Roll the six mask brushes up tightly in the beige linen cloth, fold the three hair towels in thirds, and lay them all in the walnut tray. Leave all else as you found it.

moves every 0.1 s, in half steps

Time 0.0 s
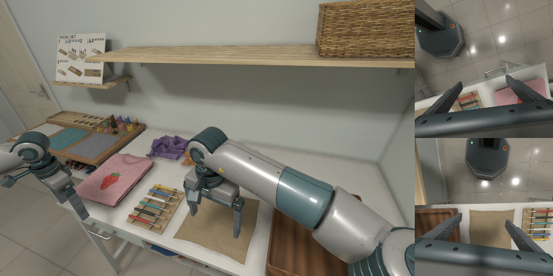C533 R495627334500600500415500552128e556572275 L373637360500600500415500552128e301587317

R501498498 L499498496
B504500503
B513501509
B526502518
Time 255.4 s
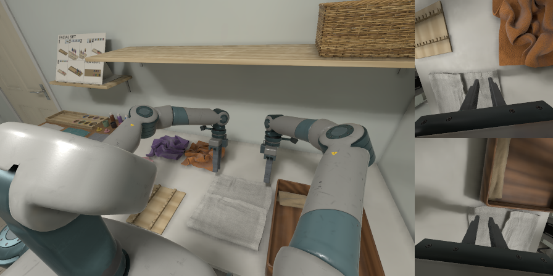C533 R557666411492597477464476410031e579575347 L500666433491597478536524590031e434579406

R517522545534500487500 L514524542533500485500
R514528536532500488500 L510530532531500486500e482488505
R510532526528500489500 L509532522528500489500e486494503
R508532516524500491500 L504530516524500491500e486496503
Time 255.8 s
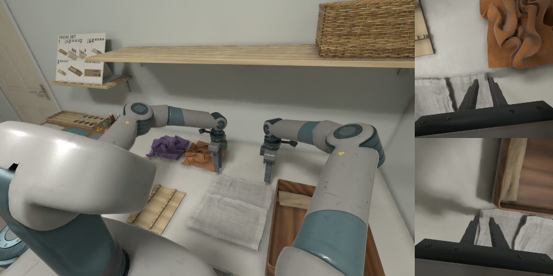C533 R559671418498600495463494407031e582573344 L502671438498600495537505593031e430576407

R503522507 Le492500501
R499510503509500496500 L501510502
hold
hold
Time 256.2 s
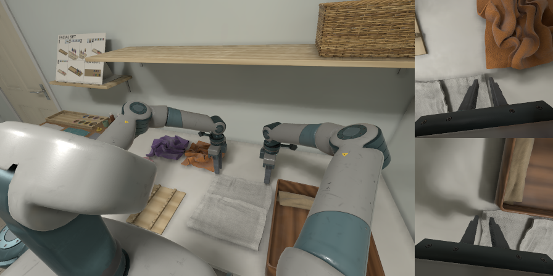C533 R559673418500600500463500407031e584573343 L502673439500600500537500593031e428575407

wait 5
L497498497
hold
hold
hold
R499504496 L499504496
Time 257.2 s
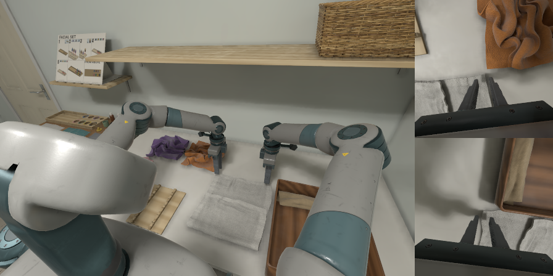C533 R559673418500600500463500407031e584573343 L502673439500600500537500593031e428575407

R499512496 L499510496502500499497
R500520496 L498520494
R500524496500500500497 L498524494
R500528494 L498528494
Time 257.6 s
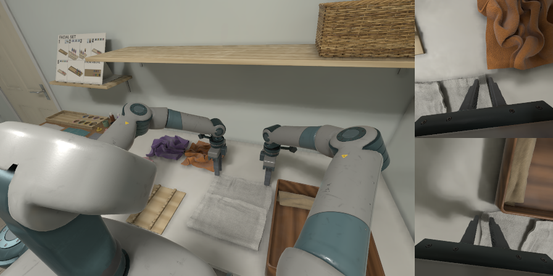C533 R560677418500600500463500407028e584575343 L502677438500600500538500593028e428576408

R500528494 L498528494
R500526494 L498526494
R500520494 L498522494
hold
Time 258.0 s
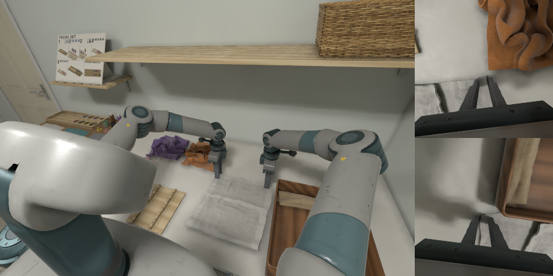C533 R560681417500600500463500407028e585578343 L502681438500600500537500593028e428579408

R499506496
hold
R499502498500500500494 L499504498500500500493
hold
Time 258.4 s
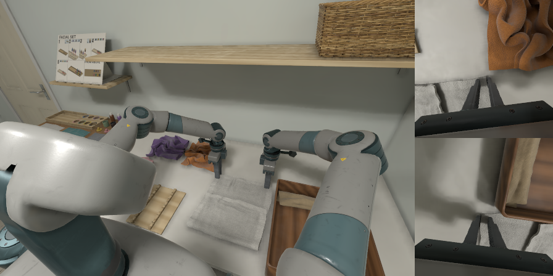C533 R560681417500600500463500407023e585578343 L502681438500600500537500593022e429580408

R499502498 L499502498
hold
R499502498500500500494 L499502498500500500495
hold
R499502498500500500494 L497502499500500500494
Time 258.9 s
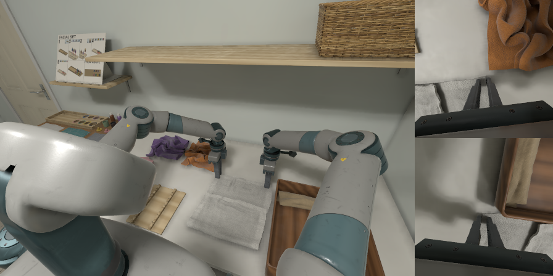C533 R560681417500600500463500407018e585578343 L502681438500600500537500593018e429580408

hold
R499502498500500500495 L497502499500500500494
hold
R499502496500500500497 L499504496500500500497
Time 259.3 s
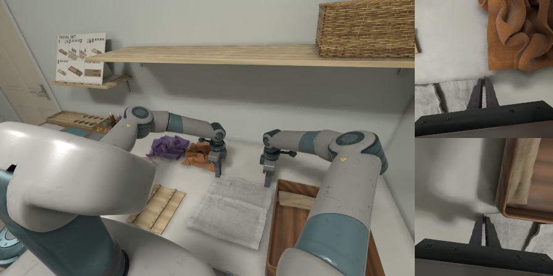C533 R560681417500600500463500407009e585578343 L502681438500600500537500593009e429580408

hold
R499502498499500498497 L499504496500500500497
hold
hold
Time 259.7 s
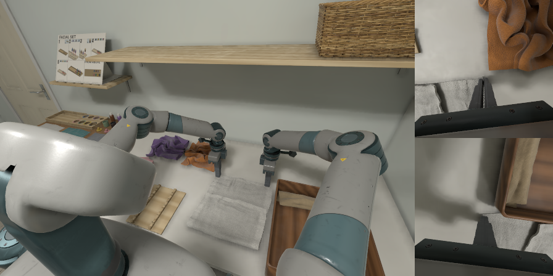C533 R560681417500600500463500407000e584578343 L501681438500600500537500593004e429580408

R499502498500500500500
L499504498499500498497
hold
hold
R499498498496500501510
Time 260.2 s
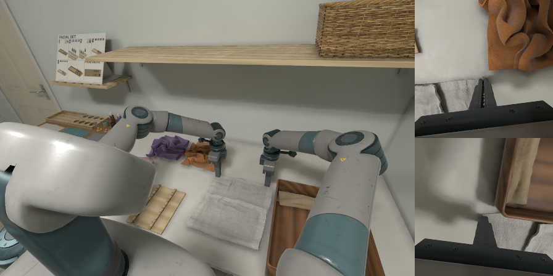C533 R560681417500600500463500407000e584578343 L501681438500600500537500593003e428580408

R499492498493500503523 L499504498500500500500
R499486496487500505500
R497480497485500506510
R497478497485500506500
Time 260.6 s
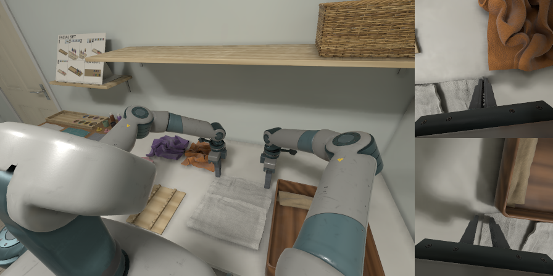C533 R560680417498600494463494407033e583580345 L502681438500600500537500593003e428580408

R497482497489500504500
R499496496493500503500
R499510496
R499520498
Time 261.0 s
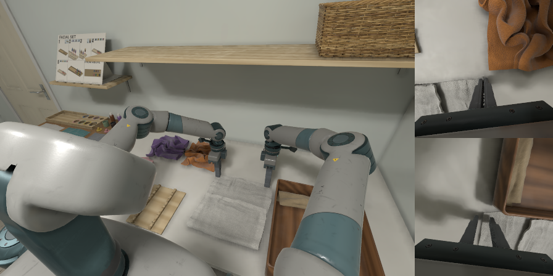C533 R560678417496599489463488408033e581581346 L501681438500600500537500593003e429580408

R497522499500500500495
R497514497
R495508493500500500495
R495502491
